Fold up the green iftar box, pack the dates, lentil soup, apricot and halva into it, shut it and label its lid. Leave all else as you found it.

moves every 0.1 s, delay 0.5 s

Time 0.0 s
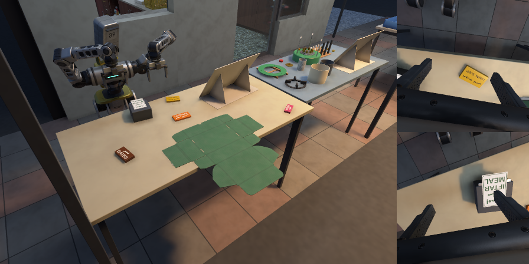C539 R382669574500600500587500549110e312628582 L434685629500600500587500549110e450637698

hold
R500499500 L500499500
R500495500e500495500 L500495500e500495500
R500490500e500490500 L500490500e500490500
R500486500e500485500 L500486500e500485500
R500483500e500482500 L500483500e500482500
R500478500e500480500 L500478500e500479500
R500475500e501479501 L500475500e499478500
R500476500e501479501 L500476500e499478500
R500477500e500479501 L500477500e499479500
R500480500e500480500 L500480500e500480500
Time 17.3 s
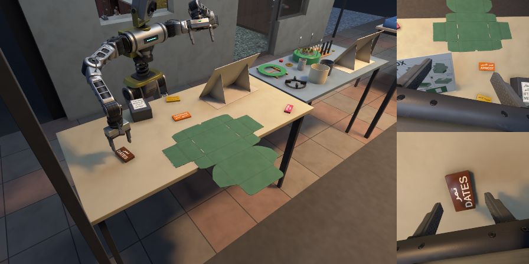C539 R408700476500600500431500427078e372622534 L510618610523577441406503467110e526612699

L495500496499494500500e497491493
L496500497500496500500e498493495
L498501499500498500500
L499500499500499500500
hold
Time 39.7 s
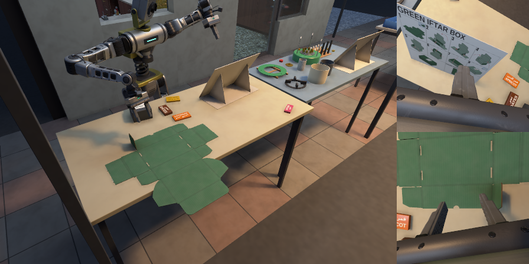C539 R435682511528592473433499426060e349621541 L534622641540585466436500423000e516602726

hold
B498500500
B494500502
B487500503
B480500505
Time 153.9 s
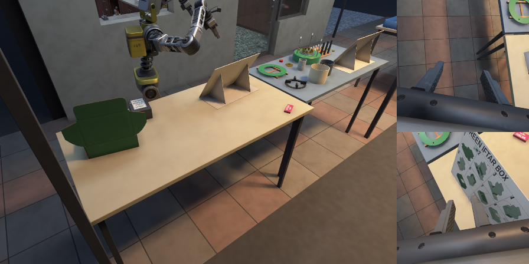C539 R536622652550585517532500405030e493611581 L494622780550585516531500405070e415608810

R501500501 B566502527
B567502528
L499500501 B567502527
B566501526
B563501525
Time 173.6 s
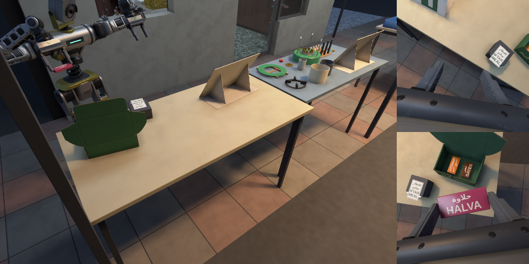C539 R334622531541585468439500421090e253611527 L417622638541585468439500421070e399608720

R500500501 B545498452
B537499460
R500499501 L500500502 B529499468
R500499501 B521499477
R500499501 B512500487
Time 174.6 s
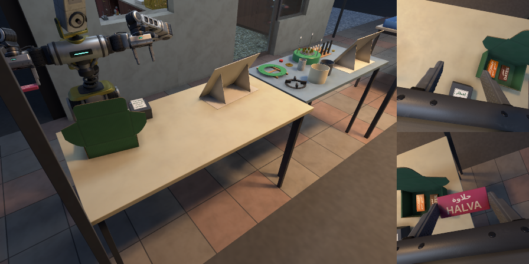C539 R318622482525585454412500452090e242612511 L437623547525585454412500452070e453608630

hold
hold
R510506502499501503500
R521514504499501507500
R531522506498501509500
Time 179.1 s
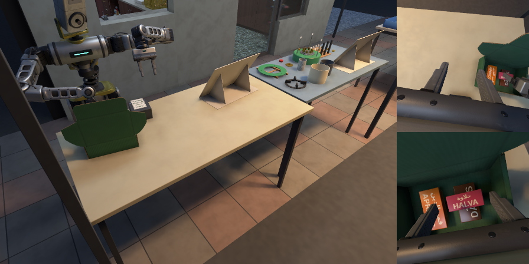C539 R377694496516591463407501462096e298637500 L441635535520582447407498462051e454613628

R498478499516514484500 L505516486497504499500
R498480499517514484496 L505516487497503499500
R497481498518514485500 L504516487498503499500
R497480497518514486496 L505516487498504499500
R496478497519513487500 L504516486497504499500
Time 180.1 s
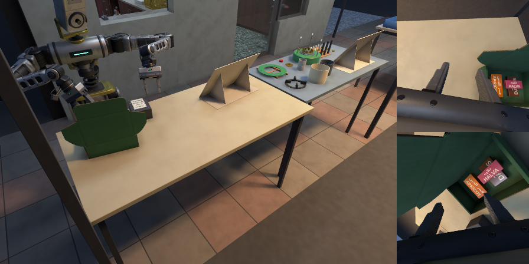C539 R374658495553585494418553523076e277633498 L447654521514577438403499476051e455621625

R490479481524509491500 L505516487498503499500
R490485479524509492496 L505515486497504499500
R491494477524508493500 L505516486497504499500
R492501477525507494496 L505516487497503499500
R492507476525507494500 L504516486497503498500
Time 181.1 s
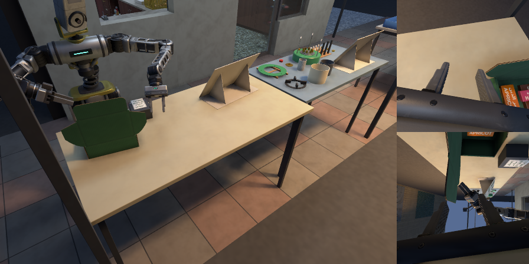C539 R366637478581550530455521587056e267636500 L452671506508570429401501489051e455627617

hold
hold
hold
hold
L500500501
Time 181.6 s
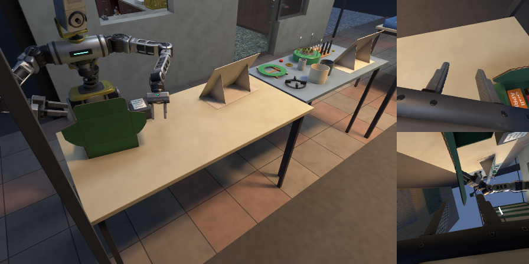C539 R363642470586536537462497592052e269641501 L453677501506568427400502493051e454631613

L500499502
hold
L500500500
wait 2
R515506506501500501500
R529512511502501501500
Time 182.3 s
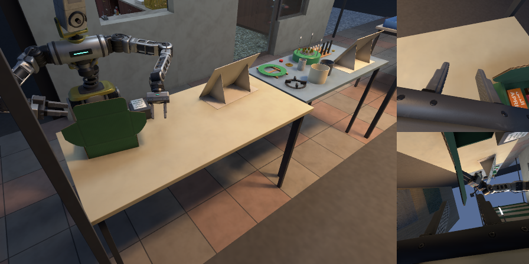C539 R363641470586536536462497592052e269641501 L453676502507568427400502493051e454631614

R532514512
R525511510501501500496
R513506506
R504502502
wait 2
R500500500500500500496
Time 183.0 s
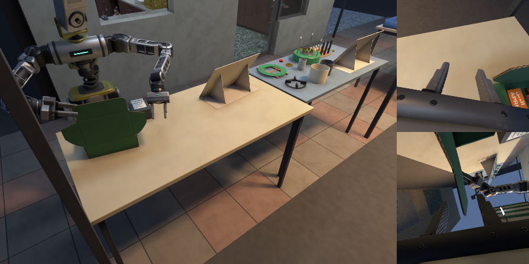C539 R373645474586536536463495593052e274643501 L453677502507568427400502493051e454631614

hold
R499500500500500500496
hold
R500500500500500500496
hold
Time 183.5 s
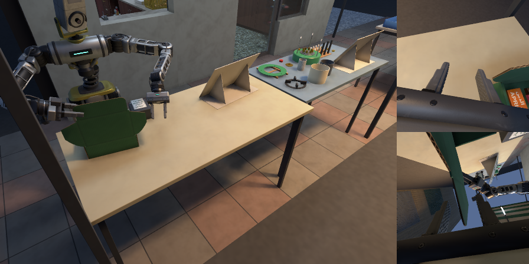C539 R376647475586536536463495593048e275644501 L453677502507568427400502493051e454631614

R500500500500500500496
hold
R500500500500500500496
hold
R500500500500500500496
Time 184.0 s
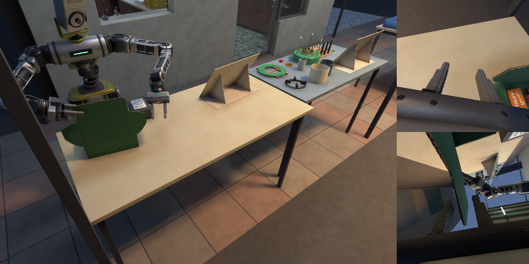C539 R376647475586536536463495593036e275644501 L453677502507568427400502493051e454631614

hold
R500500500500500500496
hold
R500500499500500500496
hold
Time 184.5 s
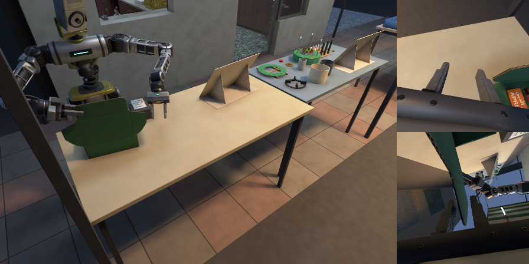C539 R376647475586536536463495593028e275644501 L453677502507568427400502493051e454631614

R500500500500500500496
hold
R500500500500500500497
hold
R500500500500500500497
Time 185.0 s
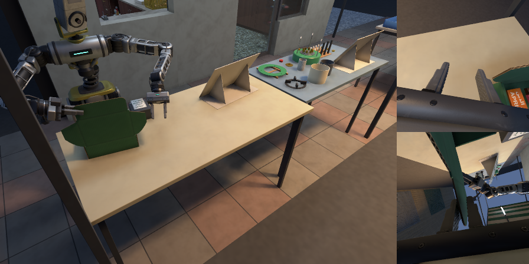C539 R376647475586536536463495593016e275644501 L453677502507568427400502493051e454631614

hold
hold
hold
hold
R500500501498500500500
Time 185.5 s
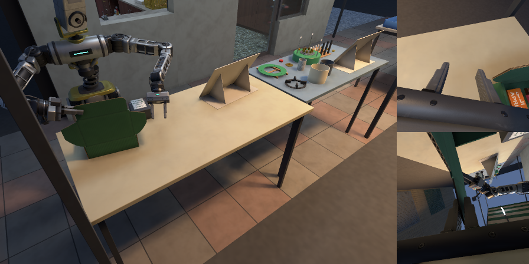C539 R376647475586536536463495593007e275644501 L453677502507568427400502493051e454631614

R498500506492500497500
R496501511484500494500
R494502516475500491500
R492504519468500488500e468517513
R492507521464500487500 Le501496500
R492510521462500486500
R492512520461500486500
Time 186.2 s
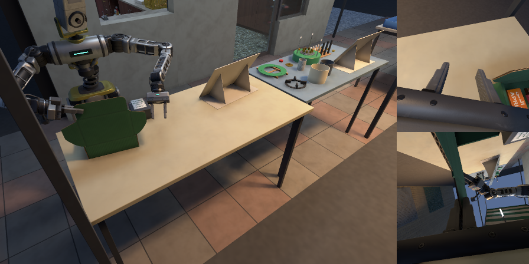C539 R375647477587536533463504593003e273645501 L453677502506568427400502493051e454631614

R493514519461500486500
R493516517461500485500
R494517515462500486500
R496517513463500487500e498538534
R496517511465500487500e509547541
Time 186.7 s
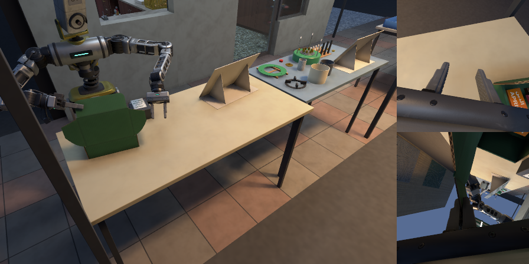C539 R371650488595527512472565570003e257653508 L453676502507568427400502493051e454630613

R497518509465500487500
R498518507465500487500
R499517505465500487500
R499517503465500486500
R500515502467500487500
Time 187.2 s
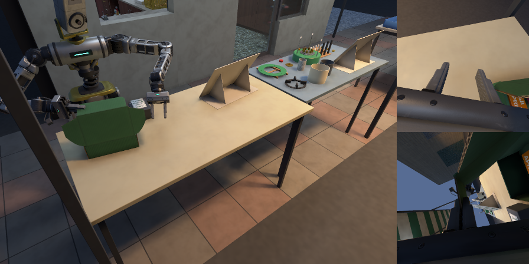C539 R368657497600504501496599510003e248667523 L453676502507568427400502493051e454629613

R500513501472501489500
R500506502488501496500
R499496503510500504527
R500489502526500510500
R500486500534500513527
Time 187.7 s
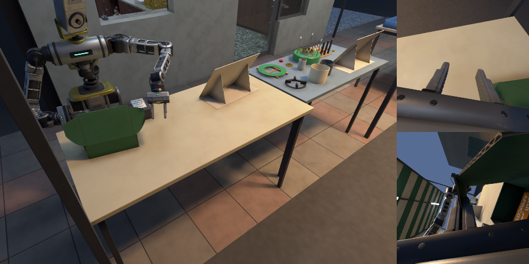C539 R366666500598480507521583448003e260689545 L453677502507568427400502493051e454629613

R495484497536500514500
R487483493536500514505e460458465
R477483491533500512500
R469484490527500510500
R474489493518500506500
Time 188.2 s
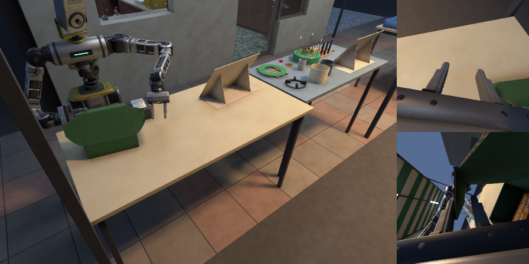C539 R366665501598483505518588455035e261690546 L453676502507568427400502493051e454629613

R488495498
L500500500
R501499500500500500500
hold
hold
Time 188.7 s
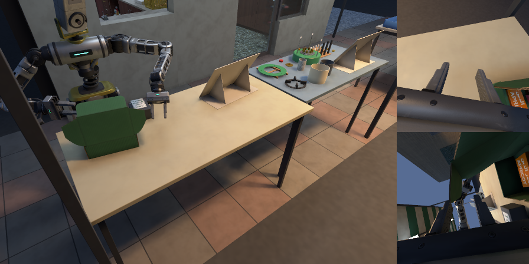C539 R355657497600505501495599511040e240669531 L453677502507568427400502493051e454629613

R498501499 L500500499
R489500496 L502500495500501500500
R481499489499500501510 L503499491500502500500
R488498473493501507500 L502499493
R500495458487503514500
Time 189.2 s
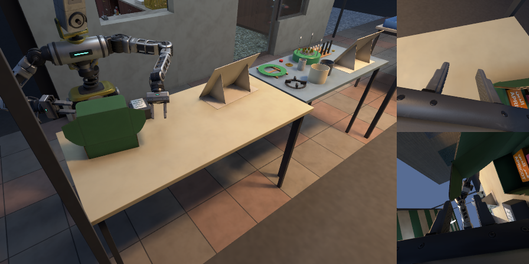C539 R354656496600506501494599515040e237665531 L453677502507568427400502493051e454629613

R504493456483504517500
R501495462481504518500
R497498471481504518500
R493501479481504517500
R491504487480503517500
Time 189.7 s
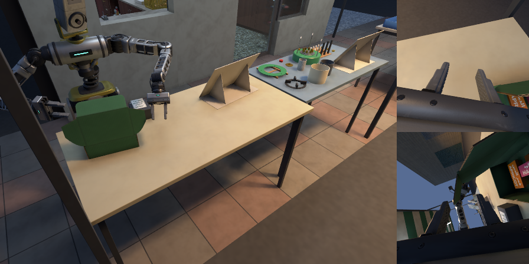C539 R349655488599513499487599507050e235663530 L454676499505568427400502495051e454629611

R490506491480501517500
R490510492481501517500
R490513491481500518500
R490515490482499518500
R490517487482499518500
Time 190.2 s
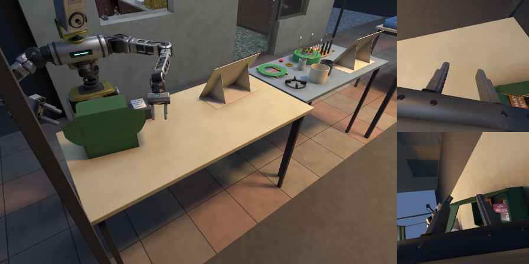C539 R348654471590541482456586475050e239651518 L454676499505568427400502495051e454629611

R492520485483499519500
R492522483483498520500
R493524481484498520500
R493524480485498520500
R495521482488498517500
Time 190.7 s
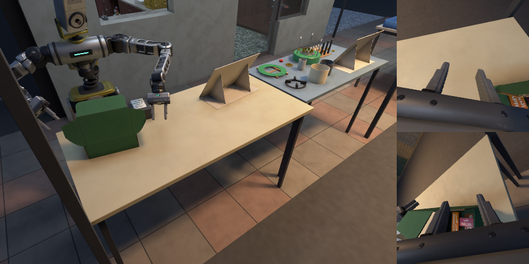C539 R343661466573558464432553449050e239646516 L454676499505568427400502495051e454629611

R496515486491499513500
R497508493495499507500
R499503498
hold
hold
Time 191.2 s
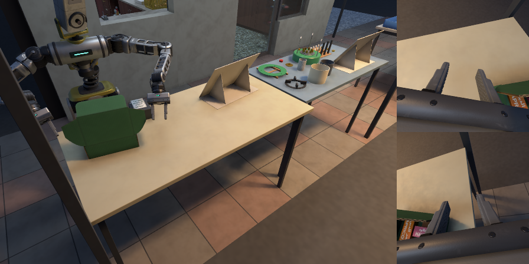C539 R339673456551567447423508437050e244648513 L454676499505568427400502495051e454629611

R513500504 L488500496
R524500508 L477500494
R519501510 L479501498
R507501511 L487502505500499500500
R499501515 L490502511
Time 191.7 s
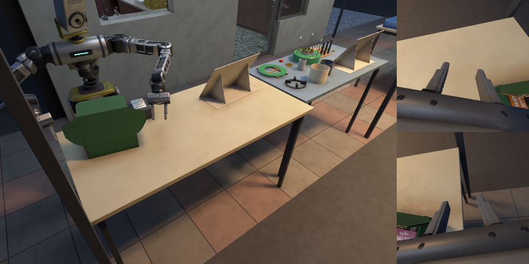C539 R338676453546568443424497435050e247650512 L454676499505568427400502495051e454629611

R497502518 L491502515
R499503523 L486503517
R502503526 L481503517
R508503529 L475503515500501500500
R512503529 L471503512
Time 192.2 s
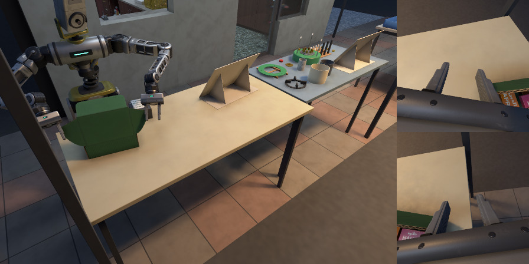C539 R345676458546568443424497436050e252652511 L446677499506568427400502494050e453630610

R516503525 L471503508
R518503521501498500500 L472502503500501500500
R518501514500491502500 L477501498501508499500
R516499507499484504500 L483499494502517497500
R513498501499477505500 L490498492503523495500e500484491
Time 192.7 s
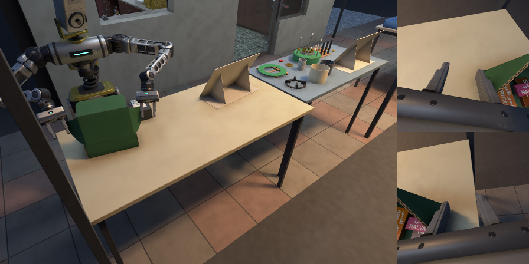C539 R345678471546568443424497435050e249654513 L437678508506568427400503494050e454631616

R511497498499473506500 L494497490503527494500
R509496496498471505500 L496496490502529494500
R509495496496470504500 L496496491500530494500
R509495497494469503500 L495495491498531494500
R510495498493467503500 L493495492496533493500
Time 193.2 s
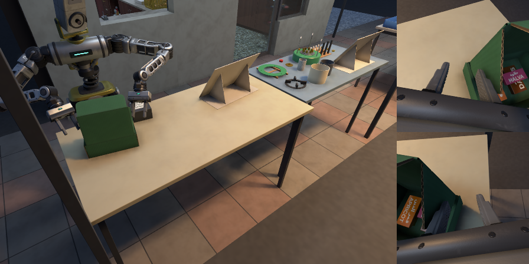C539 R353679478552570451436494423050e254656511 L425679508496570428401506511050e454632614

R511495500490465503500 L491495493494535491500
R511494502488464502500 L490494495493536490500
R510494505487466501500 L489494497491534490500
R508494508486469501500 L488494500490532489500
R506495511484471501500 L488495504489529488500
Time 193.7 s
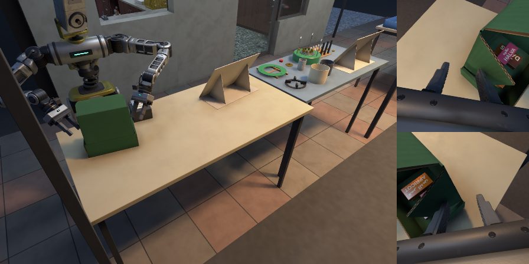C539 R358677476565573479488483402050e254649508 L423677503467573440423517562051e453628608

R503496513485478500500 L489497508490522490500
R498500516492489500500 L490501513494511494500
R494505520 L491504518
R492508522 L491506522500500500500
R491509523502500501500 L491509523502500501500
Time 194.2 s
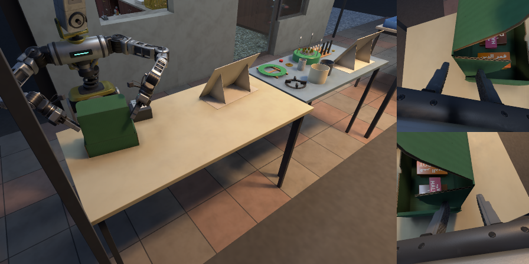C539 R363673478567574504547462420050e260647505 L418674501449573456478539590051e450632598

R491512524505500502500 L491511523505500502500
R491514522506498503500 L492514522506502502500
R491517520505493503500 L494517520505507501500
R491520517503489502500 L496520518504511500500e500503502
R492522514501487502500 L497522516503513500500
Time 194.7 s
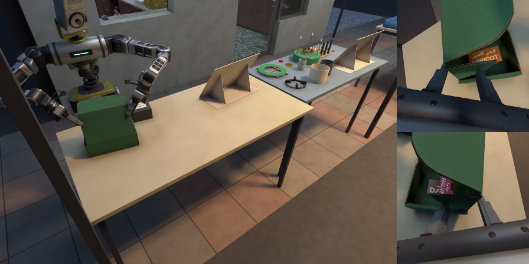C539 R361675488567574506558454433051e257647506 L413675510448574458495546588051e451633603

R493518509500489501500 L498516511501511500500
R496507503 L501506504
R499494495 L504493496
R504481486500500501500 L506481488
R507475481 L507476482
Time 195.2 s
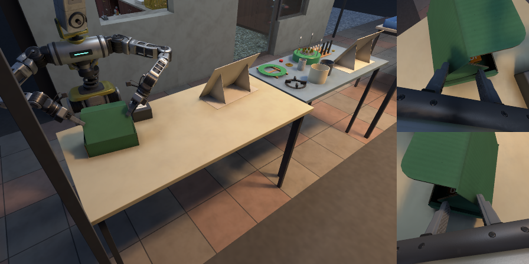C539 R356683499562576519567461437051e253649509 L410684521442576471505539592051e452634608

R509478478 L509477478
R507484481 L507483482
R504492491 L503492490
R501498498
L500500500500500500500
